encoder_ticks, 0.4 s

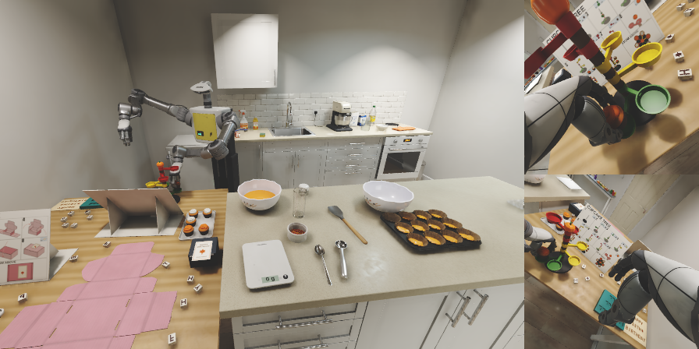R joints 114 91 -109 127 93 -41 24, 582 -292 378, 0 0 -100, 82 57 0, 74, tips 11 6 134, 26 95 135, 7 96 135, -11 44 71. L joints 68 32 -91 120 35 -101 128, 549 27 100, 0 0 -100, -92 -39 0, 45, tips 13 -19 134, 26 -80 135, 7 -80 135, -11 -45 65. Torso joints 772. Base. Camera 1552 1125 779, -83 -37 -41, -40 92 -1
3344,3081,810,3494,3109,1582,2325,74,11,6,134,26,95,135,7,96,135,-11,44,71,2825,2408,1007,3413,2443,895,3510,45,13,-19,134,26,-80,135,7,-80,135,-11,-45,65,772,0,0,2048

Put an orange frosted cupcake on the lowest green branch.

3344,3081,810,3494,3109,1582,2325,74,11,6,134,26,96,135,7,96,135,-11,43,71,2806,2400,992,3391,2417,911,3510,30,12,-24,133,25,-78,136,7,-78,134,-11,-45,65,772,0,0,2048
